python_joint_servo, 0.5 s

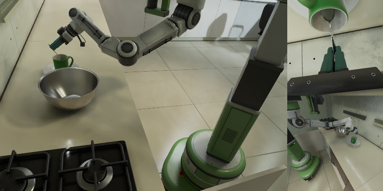R joints -69 65 68 90 -24 -78 -51, 932 341 571, 56 52 -64, -68 74 0, 8. Torso joints 482. Camera 48 1075 1083, 32 -74 -60, -88 -46 10
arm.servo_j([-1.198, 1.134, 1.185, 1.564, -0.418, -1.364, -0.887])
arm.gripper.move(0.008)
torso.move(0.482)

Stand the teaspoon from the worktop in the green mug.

arm.servo_j([-1.211, 1.075, 1.213, 1.560, -0.366, -1.322, -0.894])
arm.gripper.move(0.000)
